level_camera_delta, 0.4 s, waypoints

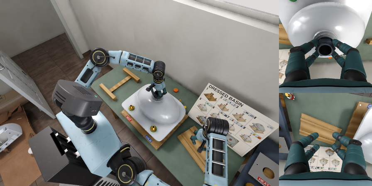R 265 762 212, 0 100 0, -78 0 63, 33, tips 18 -25 131, 19 25 131, -19 24 131, -19 -25 131. L 65 752 532, 0 100 0, -62 0 78, 32, tips 19 23 132, 19 -25 132, -19 -24 132, -19 23 132. Base. Camera 1013, -6 81 58, 100 7 0

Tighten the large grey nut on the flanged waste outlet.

R500500500500500500501t500500500i500500500m500500500r500500500 L500500499500555500483t500481491i500532486m500530486r500471486 B500500500
